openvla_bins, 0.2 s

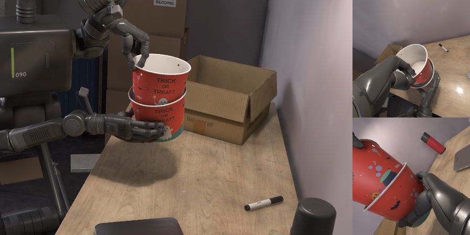R -75 -4 1400, 86 -24 45, 51 39 -77, 96, tips 15 -24 116, 21 122 114, 4 120 117, -13 116 116, -28 112 97. L -111 -139 1300, 0 93 37, -87 18 -46, 0, tips 14 -41 123, 23 -51 124, 5 -50 125, -10 -43 56, -22 -41 51. Camera 1556, 9 -92 -39

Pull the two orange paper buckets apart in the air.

128 129 129 128 128 128 255 128 128 128 128 128 128 128 128 128 128 128 128 128 128 128 128 128 128 128 128 128 0 128 128 128 128 128 128 128 128 128 128 128 128 128 128 128
